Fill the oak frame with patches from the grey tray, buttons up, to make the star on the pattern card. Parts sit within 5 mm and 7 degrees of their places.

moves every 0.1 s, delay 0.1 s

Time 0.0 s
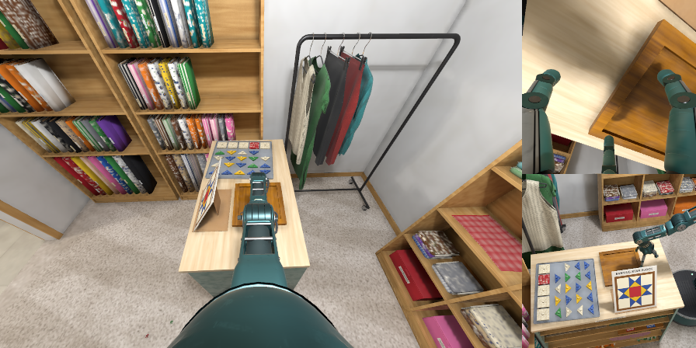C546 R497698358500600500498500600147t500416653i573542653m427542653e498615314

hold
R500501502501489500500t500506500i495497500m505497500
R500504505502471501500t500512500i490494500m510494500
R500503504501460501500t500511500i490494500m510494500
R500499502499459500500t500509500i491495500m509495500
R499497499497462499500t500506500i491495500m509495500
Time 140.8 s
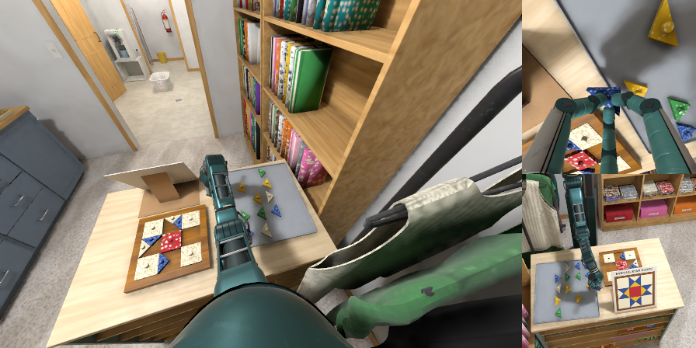C546 R444665376500600501573501431009t500487651i511506651m489506651e478624303

R464500449499471500500
R462500450499471500500
R461501451499472500500
R460501452499472500500
R459500453499472500500
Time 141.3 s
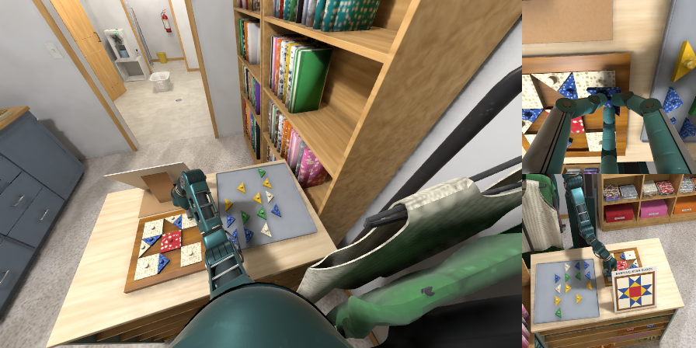C546 R425665349500600501597500476009t500487651i511506651m489506651e472632291

R458500453499472500500
R457501455499472500500
R457503457499472500500
R460504462499475500500
R465504468500479500500
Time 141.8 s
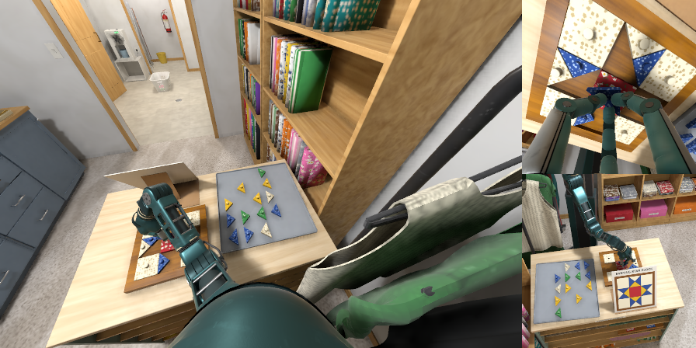C546 R402666325500600500596499528009t500487651i511506651m489506651e461631284

R475504478500485501500
R484503487499491501500
R493501494499496501500
hold
hold
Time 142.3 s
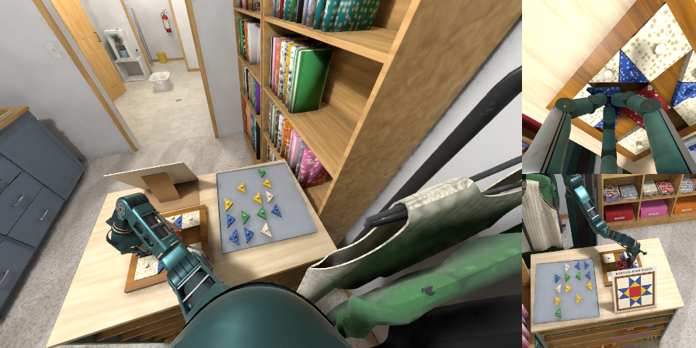C546 R390668314500600500586500551009t500487651i511506651m489506651e453628282

hold
R501506500
R501511500
R501512500
R500509500
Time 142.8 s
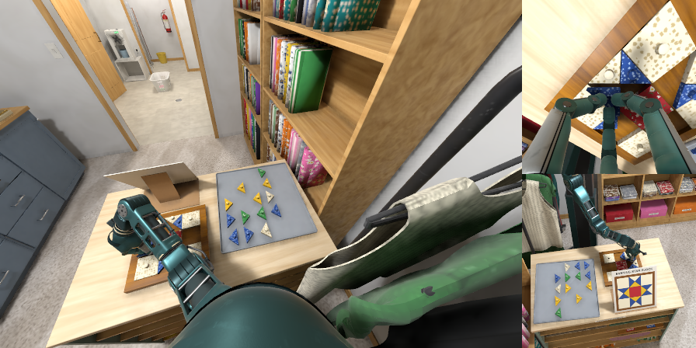C546 R390670314500600500586500551009t500487651i511506651m489506651e454629282

R500507500
R500507499
R500506499
R500504499
R500501500
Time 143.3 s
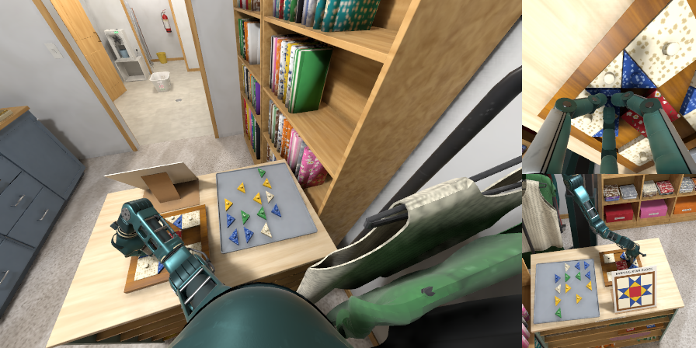C546 R390674314500600500586500551009t500487651i511506651m489506651e455630281

hold
hold
R500501500t500506497i492495496m508494495
Rt500501499i498499499m502499499
Rt500499500i501500500m499500500
R500500500t500499500i501501500m499501500
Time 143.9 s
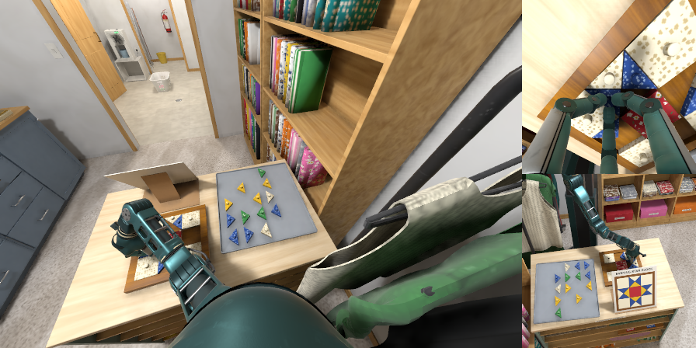C546 R390674314500600500586500551010t500486652i512507652m488507652e455630281

R500497500t500498500i502501500m498501500
R501493500t500498500i502501500m498501500
R503487501500502500500t500497500i503502500m497502500
R507483503500503500500t500497500
R516483508500507500500t500497500m497502500
